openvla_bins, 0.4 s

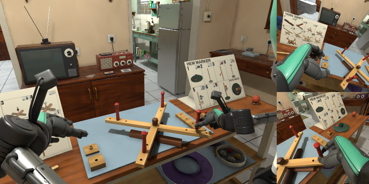R 244 127 751, -57 47 67, 57 -36 74, 3, tips 16 34 124, 16 58 125, 6 45 63, -10 43 56, -22 42 51. L -160 93 464, 48 30 82, 80 22 -55, 48, tips 15 -15 124, 21 -78 125, 4 -78 125, -12 -79 122, -27 -81 109. Base. Camera 552, -2 -92 -40

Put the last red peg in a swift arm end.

128 136 131 128 128 128 0 128 128 128 128 128 128 128 128 128 128 128 128 128 128 128 128 128 128 128 128 128 127 128 128 128 128 128 128 128 128 128 128 128 128 128 128 128 128 128 128
